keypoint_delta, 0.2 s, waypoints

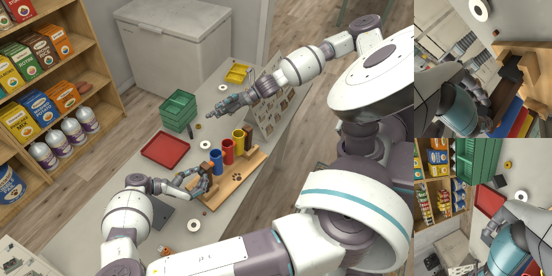R -17 818 851, -77 -18 -61, -43 85 30, 50, tips 22 10 153, 22 106 155, 8 54 93. L -82 924 600, 70 0 72, -62 -49 60, 18, tips 21 -36 153, 34 -74 154, 9 -76 155. Base. Camera 1907, -4 76 65, 100 6 0

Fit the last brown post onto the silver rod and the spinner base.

R475503519497553479504552511t500500500i500500500m500500500 L500500500509507491491493509t501480494i498509497m499510496 B500500500
